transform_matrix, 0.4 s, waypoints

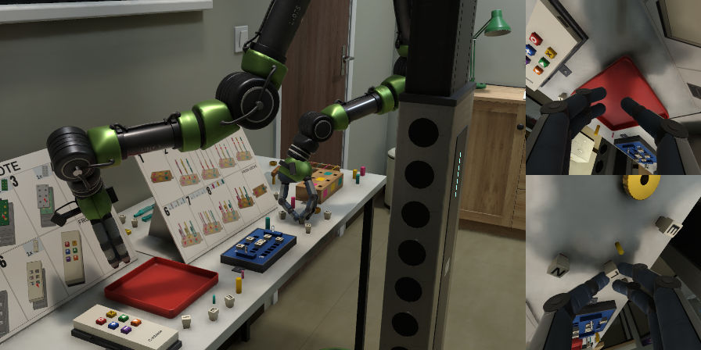R 193 37 29, -33 32 -89, -92 -33 22, 6, tips 0 -13 145, 12 14 147, -12 5 145. L 353 550 92, -33 -10 -94, 70 -69 -17, 18, tips 0 18 146, 12 -17 147, -12 -17 147. Base. Camera -381 1338 604, 44 -84 -31, -88 -47 1
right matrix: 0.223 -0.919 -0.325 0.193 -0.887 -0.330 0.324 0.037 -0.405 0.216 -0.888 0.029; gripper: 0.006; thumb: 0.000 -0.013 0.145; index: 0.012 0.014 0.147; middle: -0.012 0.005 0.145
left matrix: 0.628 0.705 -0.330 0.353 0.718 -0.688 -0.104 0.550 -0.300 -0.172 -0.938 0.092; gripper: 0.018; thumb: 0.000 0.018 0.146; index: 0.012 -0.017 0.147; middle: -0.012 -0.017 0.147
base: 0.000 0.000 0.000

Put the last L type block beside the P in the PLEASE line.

right matrix: 0.072 -0.960 -0.270 0.200 -0.919 -0.169 0.356 0.069 -0.387 0.222 -0.895 0.079; gripper: 0.000; thumb: 0.000 -0.010 0.144; index: 0.012 0.007 0.145
left matrix: 0.628 0.705 -0.330 0.353 0.718 -0.688 -0.104 0.551 -0.301 -0.172 -0.938 0.092; gripper: 0.019; thumb: 0.000 0.019 0.146; index: 0.012 -0.017 0.146
